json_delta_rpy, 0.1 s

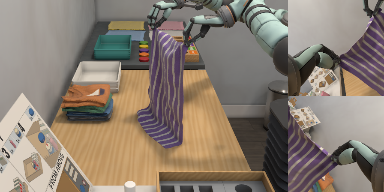R 635 -86 349, 39 24 -89, 75 49 46, 0, tips 16 39 103, 18 48 106, 4 43 103. L 536 123 349, 45 2 -89, -89 -5 -45, 0, tips 14 -42 101, 18 -45 105, 5 -42 103. Base. Camera 665 1244 662, 0 -92 -40, -100 -1 0

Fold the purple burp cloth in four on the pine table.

{"right": {"position": {"x": -4.9, "y": -2.3, "z": -6.1}, "rotation": {"roll": -0.4, "pitch": 1.1, "yaw": 0.2}}, "left": {"position": {"x": -4.9, "y": -2.6, "z": -5.7}, "rotation": {"roll": 0.0, "pitch": 0.8, "yaw": 0.0}}}
